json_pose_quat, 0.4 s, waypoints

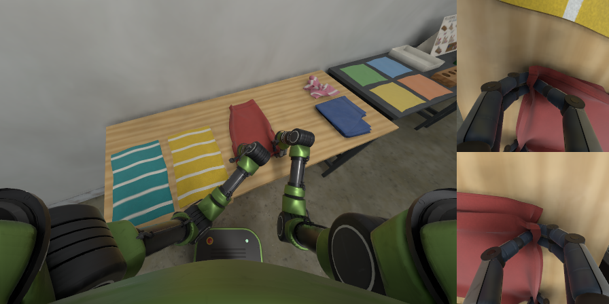R 557 -264 817, 5 2 -100, -91 -42 -6, 3, tips 0 -8 143, 12 11 146, -12 13 145. L 482 -76 818, 5 2 -100, 90 44 5, 2, tips 0 8 143, 12 -10 145, -12 -11 146. Base. Head 0 57. Camera 102 -1 1530, 54 0 -84, 0 -100 0
{"right": {"position": [0.557, -0.264, 0.817], "rotation": [0.021, -0.843, 0.538, -0.018], "gripper": 0.003, "thumb": [0.000, -0.008, 0.143], "index": [0.012, 0.011, 0.146], "middle": [-0.012, 0.013, 0.145]}, "left": {"position": [0.482, -0.076, 0.818], "rotation": [0.016, 0.528, 0.849, 0.022], "gripper": 0.002, "thumb": [0.000, 0.008, 0.143], "index": [0.012, -0.010, 0.145], "middle": [-0.012, -0.011, 0.146]}, "base": [0.000, 0.000, 0.000], "head": [0.000, 1.002]}

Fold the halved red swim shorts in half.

{"right": {"position": [0.558, -0.264, 0.815], "gripper": 0.000, "thumb": [0.000, 0.009, 0.134], "index": [0.012, -0.005, 0.139], "middle": [-0.012, -0.002, 0.139]}, "left": {"position": [0.484, -0.076, 0.816], "gripper": 0.000, "thumb": [0.000, -0.009, 0.134], "index": [0.012, 0.005, 0.138], "middle": [-0.012, 0.005, 0.139]}}
